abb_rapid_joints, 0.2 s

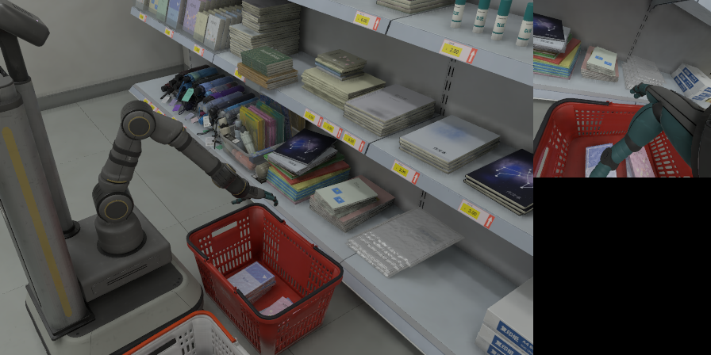R joints 13 17 -9 124 -95 -13 120, 492 -103 374, 15 34 -93, 84 -54 -6, 81, tips 13 -31 89, 18 110 90, 4 110 91. Torso joints 7. Base. Camera -285 -1176 1378, 51 65 -56, 79 -61 0
MoveAbsJ [12.7,16.9,-9.1,124.0,-95.3,-12.6,119.5], vmax, fine, tool0;
g_MoveTo 80.6;
Set_thumb [13.0,-31.2,88.6];
Set_index [17.6,109.9,89.5];
Set_middle [3.5,110.4,91.1];
Set_torso [7.5];
Set_base [0.0,0.0,0.0];

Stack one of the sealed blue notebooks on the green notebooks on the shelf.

MoveAbsJ [17.7,17.0,2.0,124.4,-77.7,12.4,123.9], vmax, fine, tool0;
Set_thumb [13.0,-30.9,89.1];
Set_middle [3.4,110.5,91.1];
Set_base [0.0,-0.1,0.0];
